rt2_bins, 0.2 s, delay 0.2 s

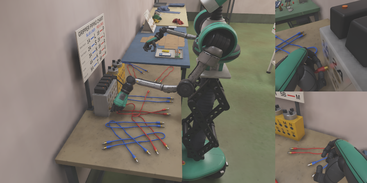R 434 -331 179, -1 50 -87, 100 3 0, 13, tips 17 27 107, 17 66 108, 6 43 74, -10 40 66, -22 39 60. L 585 329 40, 47 -6 -88, -3 -100 5, 2, tips 16 -34 106, 18 -57 109, 6 -46 62, -10 -43 55, -22 -42 51. Base. Camera 250 1328 818, 15 -84 -53, -99 -17 0

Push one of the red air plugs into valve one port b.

0 128 128 128 128 128 128 221 128 128 128 128 128 128 128 128 128 128 128 128 128 128 128 128 128 128 128 128 128 236 128 131 128 128 126 128 128 128 128 128 128 128 128 128 128 128 128 128
